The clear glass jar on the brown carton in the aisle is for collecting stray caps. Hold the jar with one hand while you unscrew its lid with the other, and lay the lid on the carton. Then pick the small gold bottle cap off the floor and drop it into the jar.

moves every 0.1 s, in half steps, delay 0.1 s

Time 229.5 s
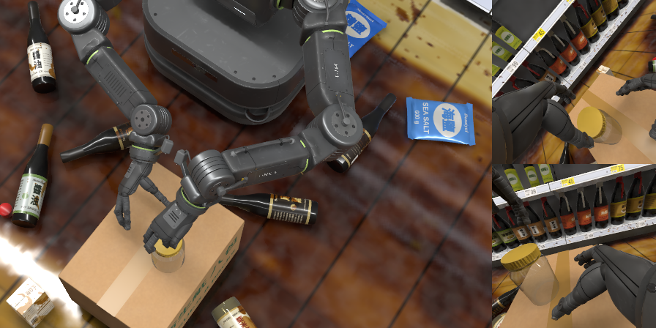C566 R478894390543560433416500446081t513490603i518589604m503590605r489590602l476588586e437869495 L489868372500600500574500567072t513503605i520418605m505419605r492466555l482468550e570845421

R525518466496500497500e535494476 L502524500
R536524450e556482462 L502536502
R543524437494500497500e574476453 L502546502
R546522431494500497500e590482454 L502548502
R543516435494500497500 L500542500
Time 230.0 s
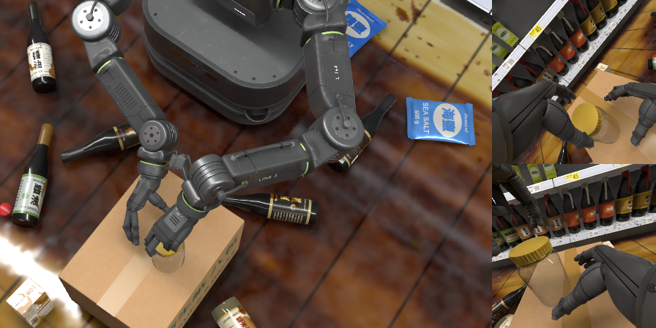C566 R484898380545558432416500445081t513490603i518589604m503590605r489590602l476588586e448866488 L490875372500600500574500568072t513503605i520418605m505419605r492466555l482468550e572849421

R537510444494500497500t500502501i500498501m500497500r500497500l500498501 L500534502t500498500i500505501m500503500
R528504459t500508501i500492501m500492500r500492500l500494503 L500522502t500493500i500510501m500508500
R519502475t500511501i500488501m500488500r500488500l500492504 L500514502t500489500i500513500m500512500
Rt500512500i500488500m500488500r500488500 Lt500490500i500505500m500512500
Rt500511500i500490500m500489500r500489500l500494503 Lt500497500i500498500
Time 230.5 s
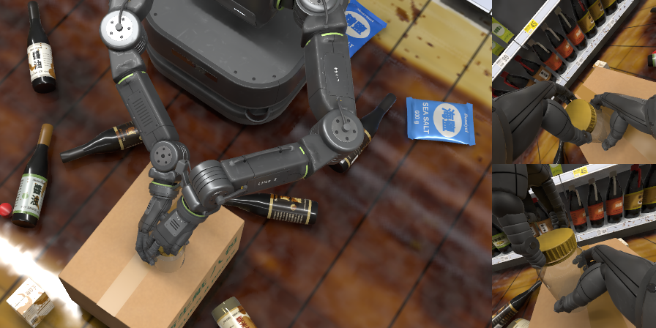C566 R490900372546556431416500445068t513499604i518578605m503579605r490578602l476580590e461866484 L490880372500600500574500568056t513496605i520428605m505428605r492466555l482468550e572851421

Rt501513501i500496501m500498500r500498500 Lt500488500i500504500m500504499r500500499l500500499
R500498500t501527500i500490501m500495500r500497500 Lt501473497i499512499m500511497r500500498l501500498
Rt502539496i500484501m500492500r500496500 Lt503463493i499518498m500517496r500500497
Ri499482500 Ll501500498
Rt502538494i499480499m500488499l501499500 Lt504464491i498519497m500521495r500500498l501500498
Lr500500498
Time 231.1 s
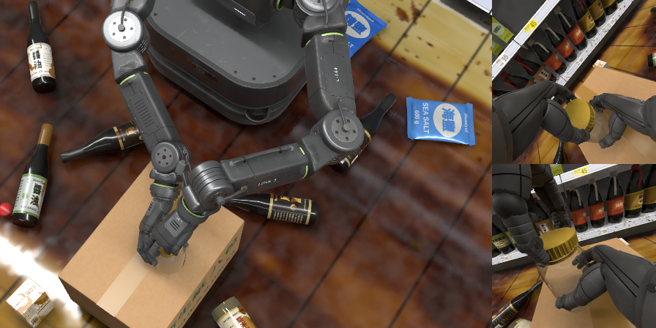C566 R490900372546556430416500445064t513501605i517577606m503579605r489576602l477576591e461866484 L490880372500600500574500567053t512493605i521428605m505427605r492467552l483467547e572851421

Rl500499500 L500498502500494500500r500500498l500500498
Rr501495500 L500498502500484500500
L500498502500468500500r500500498l500500498
L500498500500450500500e488486498
L500498500500428500500t507464492r500499498l500499498e480468496
Re502500500 L500498502500406500500t511464492m498521495e466444498
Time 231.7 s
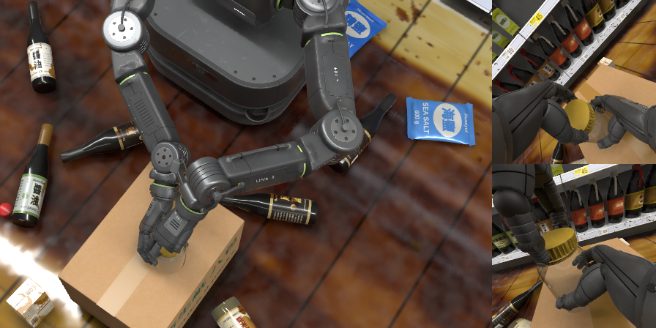C566 R490900371546556431417500445064t512501605i518577606m503579605r490576602l477575591e461865484 L490880372500600500561500579053t506493604i521430605m507427605r492467549l482467545e571849421

L500500502500390500500t515463492m497522495e443428497
L500500502500380498500t518463492i496517498r500499499l500499499e421392507
L500502502500374498500e394366522
L502502500500372498500e366360539
L506498499498392498500t501481498i499511500m501511499e373386547
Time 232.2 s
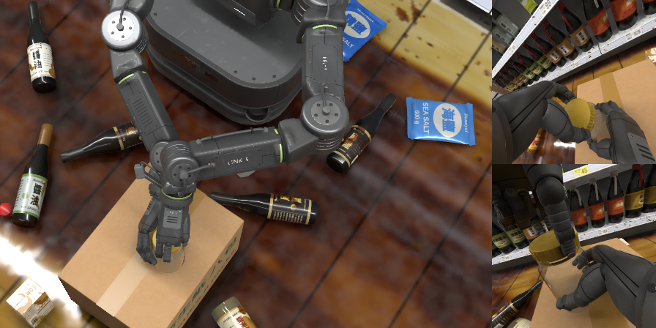C566 R489900372546556431417500445064t512501605i517577605m503579605r489576602l477575591e460866484 L489880372500600501492499600053t517492605i519428605m504427604r492465548l482466543e556829423

L507498497498426500500t494501500i501502500m501500500
Lt493502500i501501500m501499500
L500500502500490500500t495502500i501500500m500499500
L499498504500526500500t497501499i500499500m500498500e516488499
L497498504500570500500t499502499i500498500m500498500
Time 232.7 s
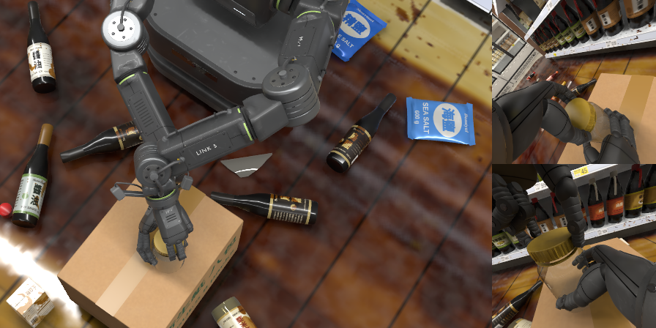C566 R490900372546556431416500445064t512501605i517577605m503579605r490576602l477575591e461865484 L490880371500600500454500589058t512496605i521426605m505425605r492465548l482466543e546820427

L500498502500608500500t500507499i499494500m500492500r500500503l500500501
L499500504502630500500t501505500i499494500m500494500r500501503l500501505e616522479
L499498504500640500500t501502500i499497500m500498500l500501503
L499496504500644502500i499501500m500503500r500501504
L500494502500644502500t500498500i500503500m500504500r500500504l501501502
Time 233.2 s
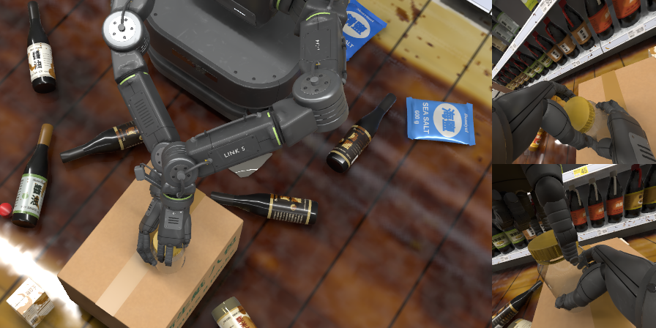C566 R490900371545556430416500445064t514501605i517577605m503579605r489576602l477575591e461865484 L490880372501600501526499596069t512501604i520420605m505419605r492466551l482467546e566823424

L500494498499644504500
L501494496497642504500r500500502l501501502
L501496496499644504500l500500502
L500496498499622506500t500492500i500506500e460558486
L500498502501586506500t500488500i500511500
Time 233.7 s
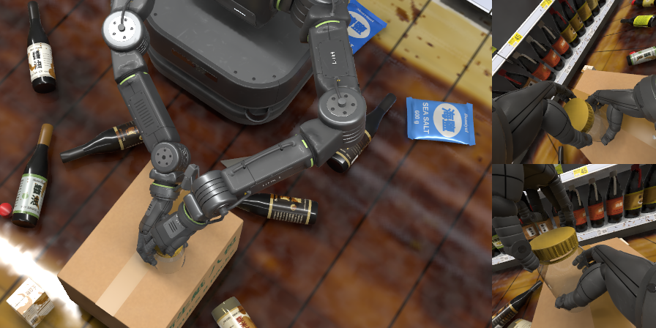C566 R490900372545556430416500445064t514501605i517577605m503579605r489576602l477575591e461865484 L490880372503600501594497533064t512499604i520423605m505422605r492467555l482468549e570835421

Rt500537494m501489499r500495500 L500496502499546506500t500493500i500503500m500504500
Lt501484499i499506500m500510499r500499499l500499499
L500498500500492502500t501470495i499513499m500516498r500500497l500500498
L498498502500466500500t502464492i499518499m500518497l501500498
L500498502500436500500r500500498l501500498
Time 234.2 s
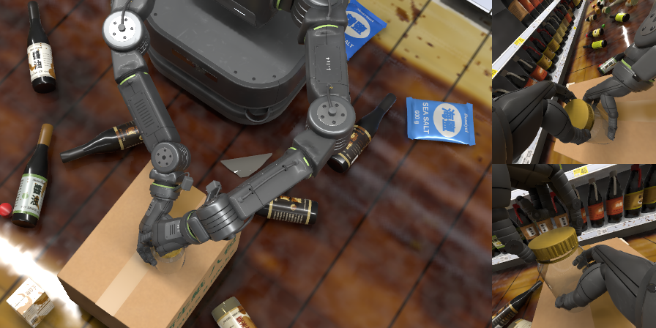C566 R490900371545556430416500445064t514502605i517578605m503579605r489576602l477575591e461865484 L490880372500600501600500508053t513492604i520428605m505426605r492466553l482467548e568837421

L500498502498406500500t502462490i498519497m500520496r500500498l501500498e535450511
L500498502498386500500i498519497r500500498l500500498
Rt499537494i501480500m501488499 L500498502500376500500r499500498l500500498
L500498502500372502500t504462490r499500498l500500498
L500498500500368502500e446440514
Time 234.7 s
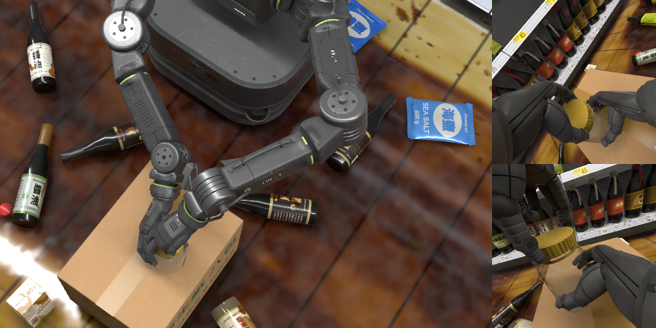C566 R490900372546556431416500445064t513502605i518577605m503579605r489576602l477575591e461865484 L490880372501600501573499568052t511492604i521429605m506426605r492466550l482467545e571826423

L500498500498368502500t506462490r500499498l500499499e427460508
L500498500498366500500
L502498500498366500500
L502500502500366498500e376488519
L500500502500388498500t502480497i498509499m499510499e383486524
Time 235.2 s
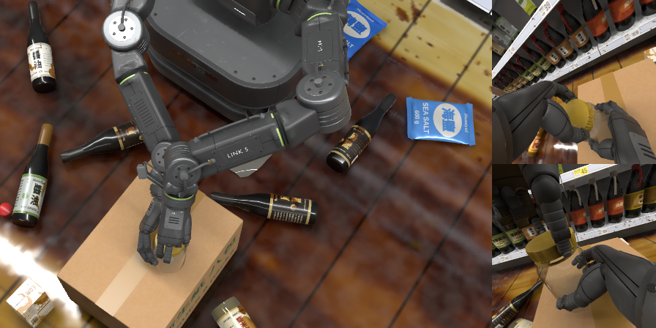C566 R490900372546556431416500445064t511501605i519577606m504579605r490576602l477575591e461865484 L490880371499600500493500600052t512492605i521429605m506426605r492466548l482466544e555820425

L499500504498424498500t499500500i500501500m500500501
Lt499501500i500499500m500499500
Rt503538494i498481499 L499500504500490500500t499501500i500499500m500499500
L500500502500524500500t500501500i500498500m500498499
L500498502502570500500t500502500i500498500m500498500
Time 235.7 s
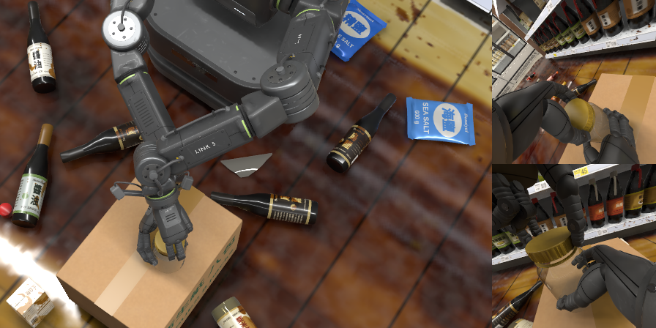C566 R490900372546556430416500445064t511501605i518577606m504579605r490576602l477575591e461865484 L490880371500600500454500589058t512495604i522426605m506424605r492466548l482466544e546818428

Rt504538494 L500498502500608500500t500508499i499493500m500493500r500500502l500500501
R502498500 L499498504500630500500t500505500i498493500m500495500r500499504l500500503
L499496504500640500500i498497500m500498500r500501504l500501502
L499496504500642500500t501499500i499502500m500502500r500500502l501502503
L502496502500644502500m500504500r500500502l501501503
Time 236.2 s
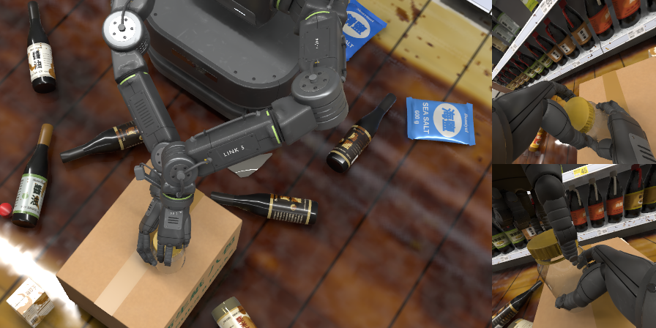C566 R490900371545556431416500445064t514501605i517577605m504579605r489576602l477575591e461865484 L490880372501600501526499596070t512501604i520420605m506419605r492466552l482467546e565821425

Rt501537494m500489499r501494500 L502494498499644504500i500502500r500500502
L503494496499644504500
L501494496499644506500r500500502l500500501
L500496498499622506500t500493500i500506500m500505500
L500496500498584508500t500488500i500511500m500511500r500500501
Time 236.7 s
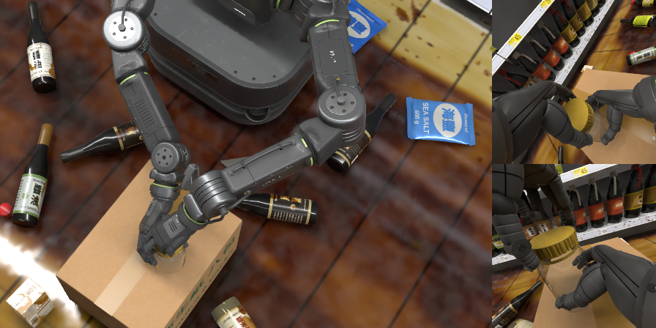C566 R490900371545556430416500445064t513501605i517577605m503579605r489576602l477575591e461865484 L490880372502600501597498525063t513498604i520423605m506423605r492466555l482468550e570835422

L500498502499546506500t500494500i500502500m500502500
L500498502500518502500t500484499i500506500m500507499r500500499l500499499
L500498502500492500500t501470496i499512500m499513498r500500497l500500498
Rt500537494 L500498502500466500500t501463492i499518499m499518497l501500498e520482504
L500496502498436500500m500518496l501500498
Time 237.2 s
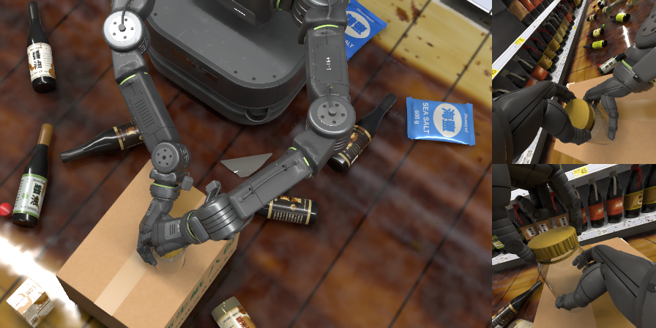C566 R490900371545556430416500445064t514502605i517577605m503579605r489576602l477575591e461865484 L490880372500600500599500511053t513493605i520428606m505427605r492466553l482467548e568837421

L500498500500408500500t503462490i498518497m500520495r500500498l501500498
L500498502500386500500r500500498l500500498
L500498502500376502500r500500498l500500498e495428515
L500498502498370502500r500500498l500500498
L500498500498370502500e451454509
